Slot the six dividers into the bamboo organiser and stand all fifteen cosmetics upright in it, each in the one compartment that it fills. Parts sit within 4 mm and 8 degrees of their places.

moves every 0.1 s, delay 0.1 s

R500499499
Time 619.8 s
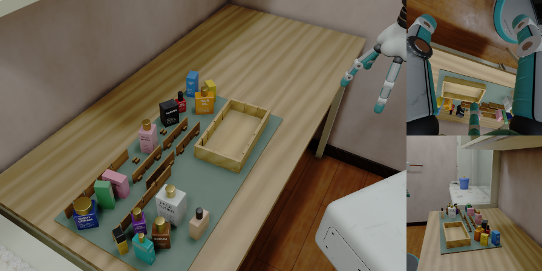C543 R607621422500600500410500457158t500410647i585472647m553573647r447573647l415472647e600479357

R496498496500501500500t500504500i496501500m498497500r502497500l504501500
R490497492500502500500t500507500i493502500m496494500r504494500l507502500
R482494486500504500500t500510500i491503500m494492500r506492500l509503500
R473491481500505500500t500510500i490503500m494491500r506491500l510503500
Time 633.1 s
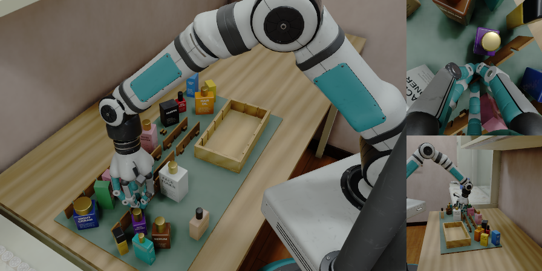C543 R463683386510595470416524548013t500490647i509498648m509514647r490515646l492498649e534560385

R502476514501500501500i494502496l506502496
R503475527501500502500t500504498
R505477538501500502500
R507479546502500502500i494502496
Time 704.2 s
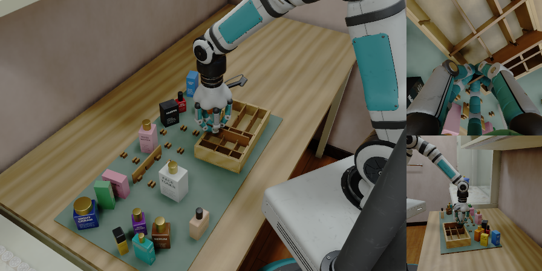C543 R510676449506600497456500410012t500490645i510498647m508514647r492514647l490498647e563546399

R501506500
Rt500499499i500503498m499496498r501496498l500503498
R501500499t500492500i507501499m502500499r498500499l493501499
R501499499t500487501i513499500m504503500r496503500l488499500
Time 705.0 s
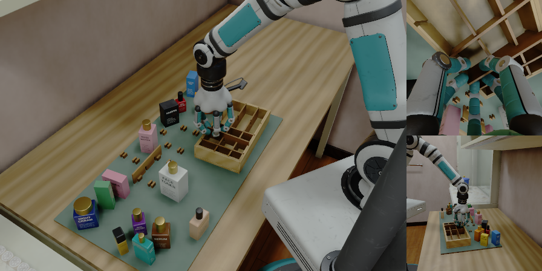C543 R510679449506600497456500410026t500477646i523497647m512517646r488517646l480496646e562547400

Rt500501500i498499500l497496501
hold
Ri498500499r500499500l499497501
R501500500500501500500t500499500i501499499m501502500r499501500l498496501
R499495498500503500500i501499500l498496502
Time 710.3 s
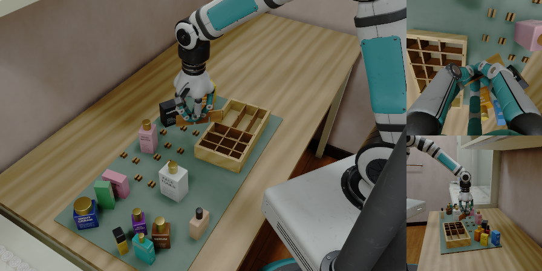C543 R498662445498600499478501598010t500493646i511498648m508514647r493513647l489497647e565544392

R546497533500530499500
R545501533500530499500l505503497
R544505532499528500500
R539512527499524500500
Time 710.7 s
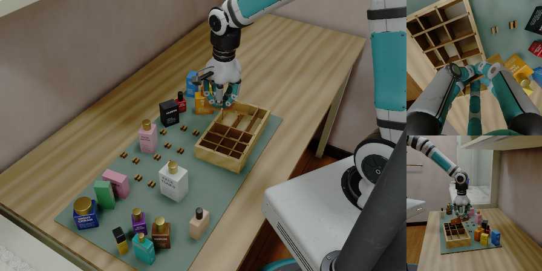C543 R517662459498600499522502597010t500493646i511498648m508514647r493513647l489497647e572542395

R530517521500519499500i495503497l504503497
R517518512501511499500t500503498
R508514504501505500500
R503507500
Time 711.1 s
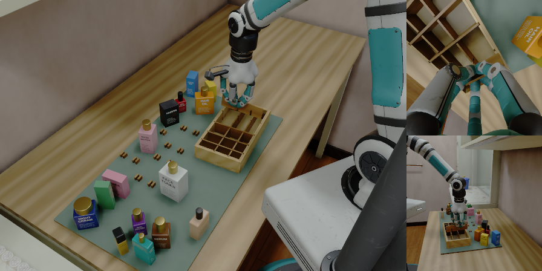C543 R527668467498600498544502590010t500493646i511498648m508514647r493513647l489497647e574544400

hold
hold
R500502499498499495500i496504496
R499505499496499491500i496504496
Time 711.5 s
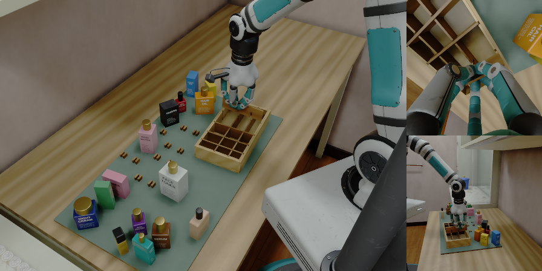C543 R528670467498600499545502589010t500493646i511498648m508514647r493513647l489497647e573544401

R499506499496500493500i496504497
R501505500t500502498l503503497
R502504499500500499500
R501505499
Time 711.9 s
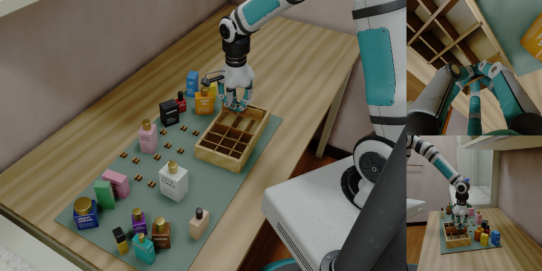C543 R527673467506600494545502589010t500493645i511498647m508514647r493513647l489497647e570547405

R499504500l503504498
R498502501
R500500500500500502500
R502500499501500503500
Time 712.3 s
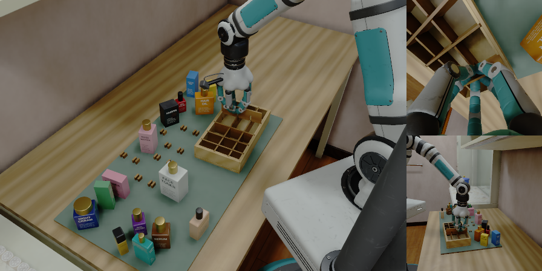C543 R527675467507600495545502589010t500492645i511498647m508514647r492514647l488497647e568548406

R503501499502500503500
R503502499502500503500
hold
hold
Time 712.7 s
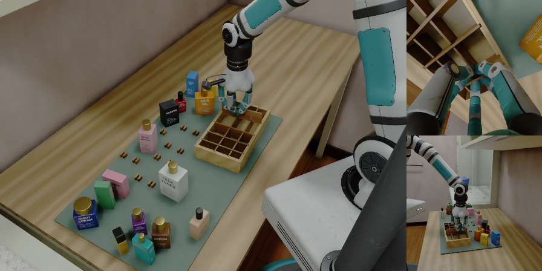C543 R527675467503600497545502589010t500492645i511498648m508514647r493514647l489498647e570547405

hold
R502500499i496504497
hold
hold
hold
hold
Rl502504498
hold
hold
hold
Rt500502499
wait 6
R501499499
R501498499501499500500
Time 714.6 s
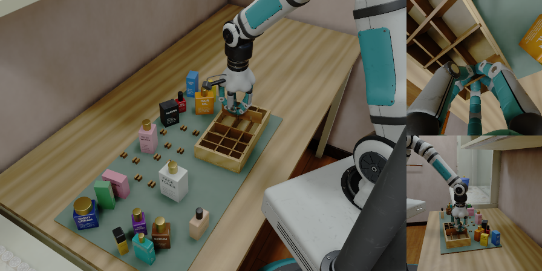C543 R527675467503600497545502589010t500492645i512498647m508514647r493514647l489498646e570547405

hold
R501500500l501504498
R501501500501500501500
R502501500501500502500
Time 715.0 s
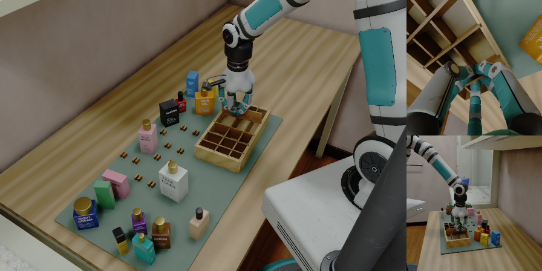C543 R527675467503600498544501590010t500492645i511498647m508514647r493514647l488498646e570546405

R502502499501500502500
R502502499501500502500
R502502499l501504499
hold
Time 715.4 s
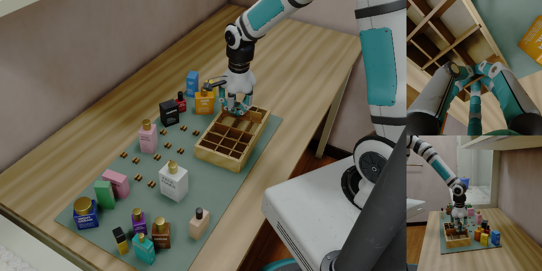C543 R527676467500600499544500590010t500492645i512498647m508514647r493514647l488498646e570546404

hold
hold
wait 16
R501499499501500500500
R500499499501499500500i495503497
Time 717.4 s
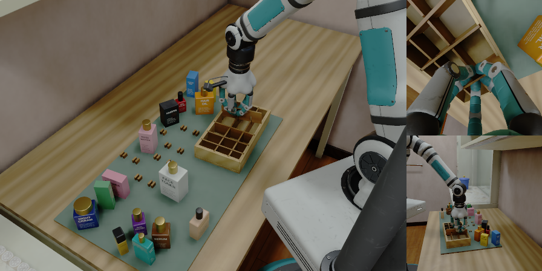C543 R527676467500600499544500590010t500492645i512498647m508514647r493514647l488498646e571546404

R500499499501499500500
R501500500501499501500t500501499
R502501499502500503500
R503502499502500504500
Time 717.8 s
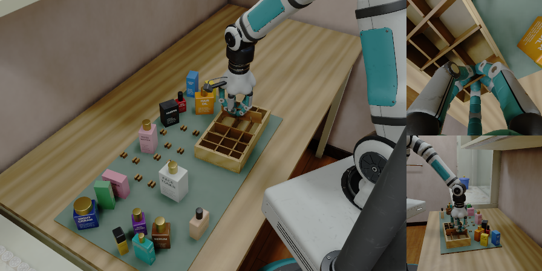C543 R527677467500600501543499590010t500492645i511498647m508514647r493514647l488497646e571546404

R504503499502500505500
R504503499502500505500t500502499
R503502498502500503500
hold
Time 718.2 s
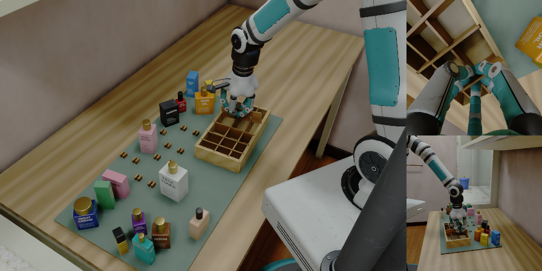C543 R527677467494600504543499590010t500492645i511498647m508514647r494513647l488497646e573545403

hold
R502501499
hold
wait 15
R502498499501500503500
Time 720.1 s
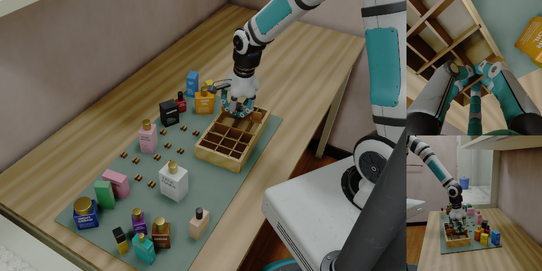C543 R528678467493600505543498590010t500492645i511498647m508514647r494513647l488497646e573545402

R503495498502499505500
R503493498504499507500
R503491499504500508500l502505499
R503492499504500507500
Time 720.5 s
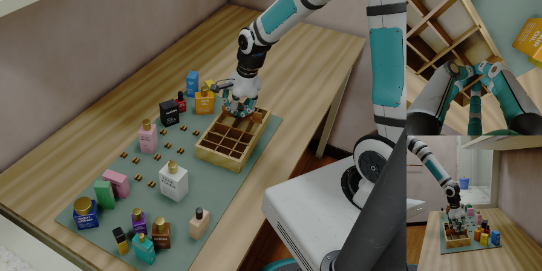C543 R528676466487599508542498591010t500492645i511498647m508514647r494514647l488497646e575543400

R502492499503500506500
R501491499502500503500l503504498
R502490499501500501500
hold
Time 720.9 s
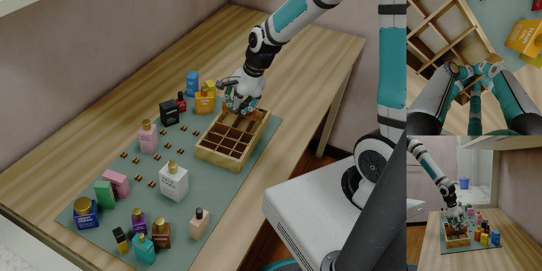C543 R528673466479597513543498590010t500492645i511498647m508514647r494514647l488498647e579541396

R501500500
hold
hold
Ri496504498
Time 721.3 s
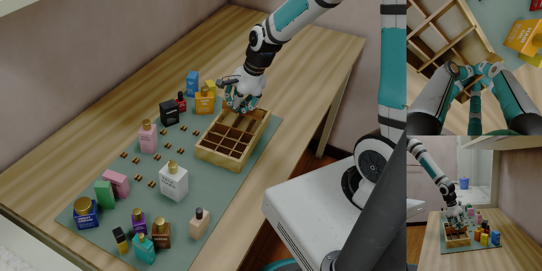C543 R528672466479597513543498590010t500492645i511498647m508514647r494514647l488498647e579541395

hold
hold
Ri496504497
hold
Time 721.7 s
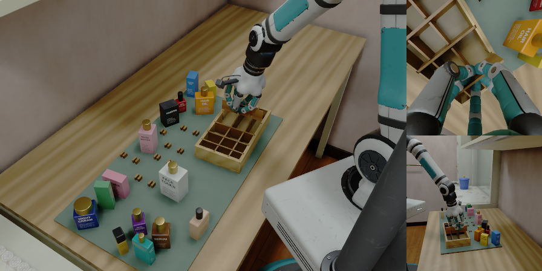C543 R528672466479597513543497590010t500492645i511498648m508514647r494514647l488498647e579541395

Rt500501499
hold
Rl503503498
hold
Rl504503498
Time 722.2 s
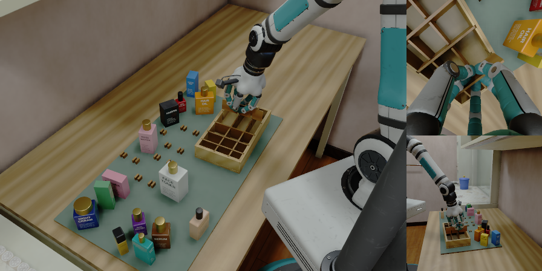C543 R528672466479597513543497590010t500492644i511498647m508514647r493514647l488498647e579541395

hold
hold
hold
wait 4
R502499500497500498500
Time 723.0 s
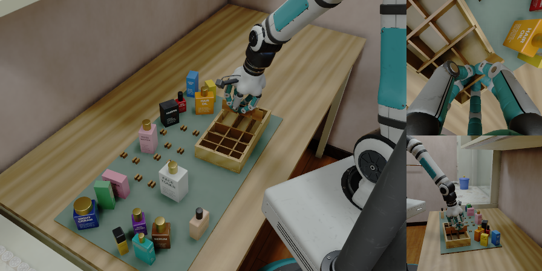C543 R528672466479597513543497590010t500492644i511498647m508514647r493514647l488497647e579541395

R502499500494500497500
R502502500495500497500
R502504499
R501504499
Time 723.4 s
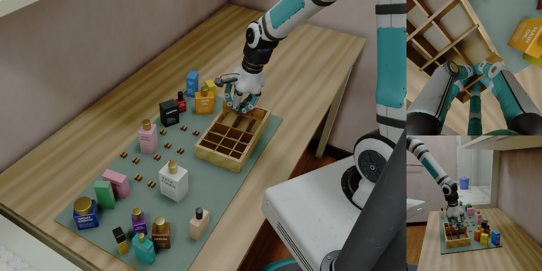C543 R529673466482598507543501590010t500492644i511498647m508514647r493514647l488497647e578542397

R500504500
R499503501
R498502501
R499502501501500501500i497504498
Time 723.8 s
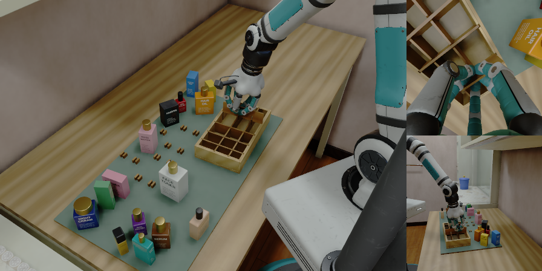C543 R528674466482598507543501590010t500492644i511498647m507514646r493513647l488497647e577542399

R501503500502501503500
R502503499502500504500
R502504499501500503500
R502503500501500502500
